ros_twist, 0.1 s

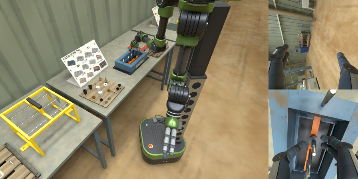R 253 -614 931, -2 -1 -100, -93 36 1, 40, tips 0 -29 145, 12 28 147, -12 27 146. L 260 663 1247, 36 87 -34, -13 -31 -94, 126, tips 0 75 145, 12 -74 147, -12 -74 147. Base. Camera 417 932 1846, -8 -73 -68, -100 10 1

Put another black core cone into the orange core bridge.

right_twist: {linear: {x: 0.025, y: 0.055, z: 0.194}, angular: {x: -0.01, y: 0.00, z: 0.09}}
right_gripper: {position: 0.040}
right_thumb: {thumb_x: 0.000, thumb_y: 0.000, thumb_z: 0.000}
right_index: {index_x: 0.000, index_y: 0.000, index_z: 0.000}
right_middle: {middle_x: 0.000, middle_y: 0.000, middle_z: 0.000}
left_twist: {linear: {x: 0.000, y: 0.000, z: 0.000}, angular: {x: 0.00, y: 0.00, z: 0.00}}
left_gripper: {position: 0.126}
left_thumb: {thumb_x: 0.000, thumb_y: 0.000, thumb_z: 0.000}
left_index: {index_x: 0.000, index_y: 0.000, index_z: 0.000}
left_middle: {middle_x: 0.000, middle_y: 0.000, middle_z: 0.000}
cmd_vel: {linear: {x: 0.000, y: 0.000}, angular: {z: 0.00}}
